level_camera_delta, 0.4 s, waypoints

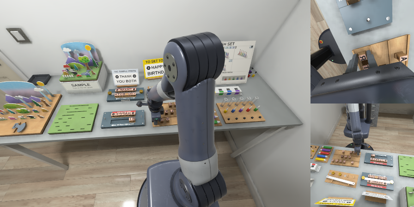R 0 654 392, 0 100 0, -11 0 99, 29. Base. Camera 685, 0 78 62, 100 0 0

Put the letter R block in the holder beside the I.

R500500501500500500471
